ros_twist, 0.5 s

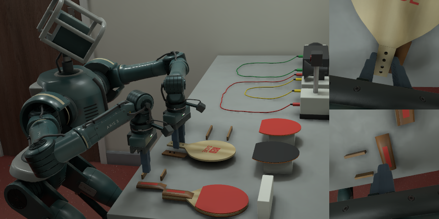R 400 -282 61, 0 0 -100, 1 -100 0, 0. L 433 -41 37, 0 2 -100, -21 -98 -2, 30. Base. Camera 871 -1484 723, -30 89 -35, 95 29 -7

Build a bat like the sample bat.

right_twist: {linear: {x: 0.003, y: -0.007, z: 0.001}, angular: {x: 0.00, y: 0.02, z: 0.02}}
right_gripper: {position: 0.048}
left_twist: {linear: {x: 0.000, y: 0.000, z: 0.000}, angular: {x: 0.00, y: 0.00, z: 0.00}}
left_gripper: {position: 0.000}
cmd_vel: {linear: {x: 0.000, y: 0.000}, angular: {z: 0.000}}
